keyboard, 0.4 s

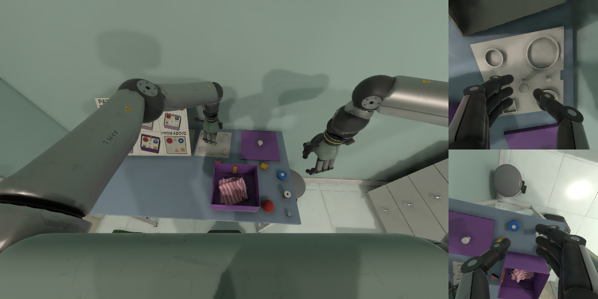R 334 526 292, 1 100 -1, 25 -1 -97, 42, tips 0 -30 145, 23 29 147, 0 29 147, -23 29 146. L -61 664 522, -1 100 0, 35 0 94, 33, tips 0 26 145, 23 -25 146, 0 -25 146, -23 -25 147. Base. Head 0 56. Camera 1502, 0 83 56, 100 0 0

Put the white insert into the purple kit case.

L> d1 f29 x3 thumb 0 -2 0 index 0 2 0 middle 0 3 0 ring 0 4 0
